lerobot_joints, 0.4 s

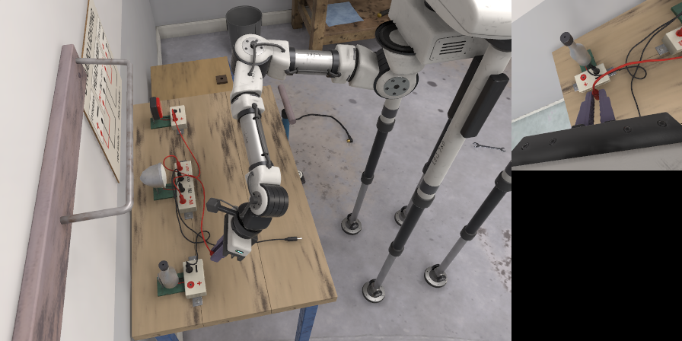R joints 14 101 -103 107 61 -77 112, 748 297 98, 57 1 -82, -16 -98 -12, 11. Torso joints 616. Camera 717 757 992, -9 -61 -79, -98 18 -2
{"j1.pos": 14.2, "j2.pos": 100.7, "j3.pos": -103.2, "j4.pos": 107.5, "j5.pos": 60.8, "j6.pos": -77.3, "j7.pos": 111.7, "grip.pos": 10, "t1.pos": 615.8}

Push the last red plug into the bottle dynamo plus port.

{"j1.pos": 5.5, "j2.pos": 99.8, "j3.pos": -111.8, "j4.pos": 97.8, "j5.pos": 46.0, "j6.pos": -74.9, "j7.pos": 107.0, "grip.pos": 0, "t1.pos": 617.3}
